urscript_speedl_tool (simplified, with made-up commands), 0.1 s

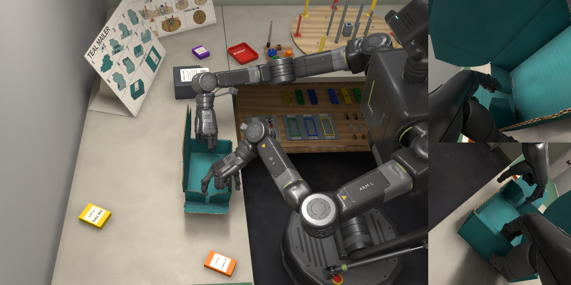R 9 1123 973, -5 99 -12, 16 -11 -98, 6, tips 17 38 123, 24 60 125, 8 57 125, -10 43 56, -22 42 51. L 49 1106 778, -3 95 -32, 97 10 21, 91, tips 15 6 124, 23 -99 126, 7 -100 125, -10 -40 66, -22 -39 59. Base. Camera 1922, 2 75 66, 100 -2 0

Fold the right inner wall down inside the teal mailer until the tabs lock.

right: speedl(in_tool([0.000, 0.000, 0.000, 0.00, 0.00, 0.00]), a=5)
right: rq_move(254)
right: set_thumb([0.000, 0.000, 0.000])
right: set_index([0.000, 0.000, 0.000])
right: set_middle([0.000, 0.000, 0.000])
right: set_ring([0.000, 0.000, 0.000])
right: set_little([0.000, 0.000, 0.000])
left: speedl(in_tool([0.000, 0.000, 0.000, 0.00, 0.00, 0.00]), a=5)
left: rq_move(11)
left: set_thumb([0.000, 0.000, 0.000])
left: set_index([0.000, 0.000, 0.000])
left: set_middle([0.000, 0.000, 0.000])
left: set_ring([0.000, 0.000, 0.000])
left: set_little([0.000, 0.000, 0.000])
set_base([0.000, 0.000, 0.00])
